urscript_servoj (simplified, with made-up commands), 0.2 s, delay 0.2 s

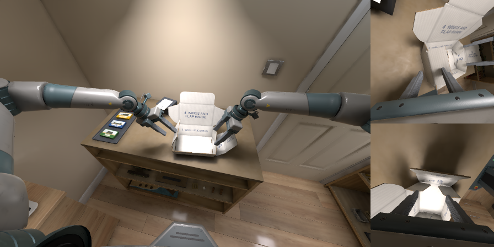R joints 93 42 -105 109 -85 57 -26, 580 -119 93, 3 36 -93, -100 1 -3, 90. L joints 99 51 -113 117 -84 39 -123, 563 136 117, 14 -55 -83, -10 -84 54, 62. Torso joints 746. Base. Camera 136 9 614, 71 7 -70, 10 -100 0
right: servoj([1.6226, 0.7315, -1.8244, 1.9036, -1.4786, 0.9994, -0.4466])
right: rq_move(76)
left: servoj([1.7226, 0.8955, -1.9762, 2.0494, -1.4672, 0.6851, -2.1424])
left: rq_move(132)
set_torso([0.746])
set_base([0.000, 0.000, 0.0000])

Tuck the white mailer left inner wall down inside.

right: servoj([1.5998, 0.7112, -1.8327, 1.8959, -1.4782, 0.9947, -0.4369])
right: rq_move(178)
left: servoj([1.7300, 0.7811, -2.0073, 2.0520, -1.5890, 0.6691, -1.9591])
left: rq_move(115)
set_torso([0.745])
set_base([0.000, 0.000, -0.0001])
